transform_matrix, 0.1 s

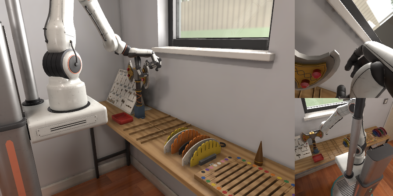R 578 122 324, 31 -27 -91, 90 -24 38, 28, tips 23 32 155, 23 101 156, 9 62 105, -14 58 94, -30 56 85. Base. Camera -131 -900 555, 52 80 -29, 83 -55 -4
matrix: 0.319 0.896 0.309 0.578 0.932 -0.238 -0.273 0.122 -0.171 0.375 -0.911 0.324; gripper: 0.028; thumb: 0.023 0.032 0.155; index: 0.023 0.101 0.156; middle: 0.009 0.062 0.105; ring: -0.014 0.058 0.094; little: -0.030 0.056 0.085
base: 0.000 0.000 0.000

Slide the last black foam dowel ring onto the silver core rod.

matrix: 0.192 0.926 0.326 0.588 0.954 -0.098 -0.282 0.092 -0.229 0.366 -0.902 0.292; ring: -0.014 0.057 0.094; little: -0.029 0.056 0.085
